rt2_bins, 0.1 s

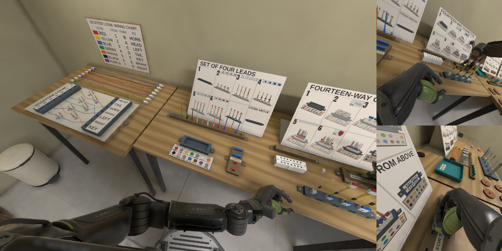R 422 -725 811, 34 -10 -94, -28 -96 0, 11, tips 17 29 106, 18 65 108, 6 44 74, -10 40 66, -22 39 60. L 270 -324 857, -16 -91 -38, -98 17 -1, 7, tips 15 -31 124, 15 -62 126, 7 -44 74, -10 -41 66, -21 -39 60. Base. Head 6 49. Camera 99 4 1426, 66 7 -75, 10 -99 0

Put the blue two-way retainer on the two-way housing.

0 128 128 128 128 128 128 245 128 130 128 128 126 128 128 128 128 128 128 128 128 128 128 128 128 128 128 128 128 236 128 128 128 128 128 128 128 128 128 128 128 128 128 128 128 128 128 128 128 128
